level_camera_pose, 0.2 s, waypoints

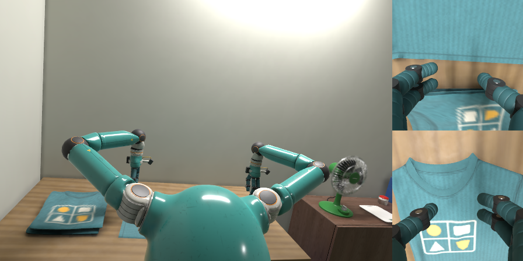R 362 513 1237, 0 100 0, 16 0 -99, 50, tips 0 -34 146, 12 33 146, -12 33 147. L -234 513 1143, 1 100 -1, 15 -1 -99, 51, tips 0 34 145, 12 -33 147, -12 -33 147. Base. Camera 669, 3 18 98, 99 -14 0
R590628559500600500516500401050t500500500i500500500m500500500 L441628536501600499515499401051t500500500i500500500m500500500 B500500500

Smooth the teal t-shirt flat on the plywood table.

R591630554500600500516500401050i500501500 L442630531501600499515499401051m500499500
